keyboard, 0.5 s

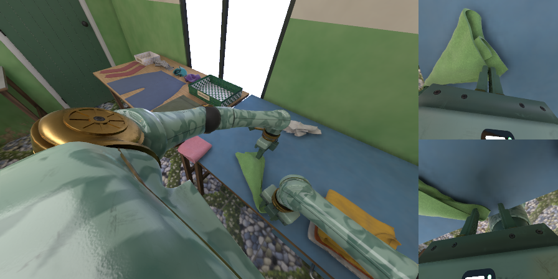R 223 579 145, -4 100 3, 53 5 -85, 43. L 243 563 388, -11 99 -12, 72 17 68, 5. Base. Head 52 49. Camera 1377, 0 75 66, 100 0 0

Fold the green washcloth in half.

R> x1 L> d3 f1 w2 x5
